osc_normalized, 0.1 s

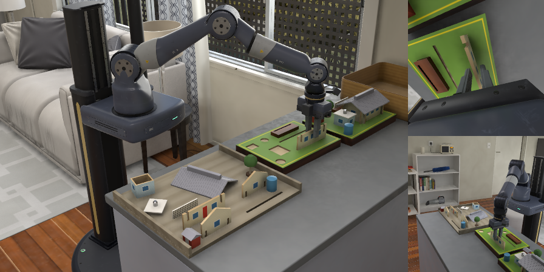R 621 304 72, 0 0 -100, 98 -18 0, 22. Base. Camera 1328 -1075 822, -59 68 -44, 76 64 -3

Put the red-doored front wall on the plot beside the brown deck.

[-0.002, -0.069, 0.095, 0.000, 0.000, 0.000, 0.60, 0.000, 0.000, 0.000]
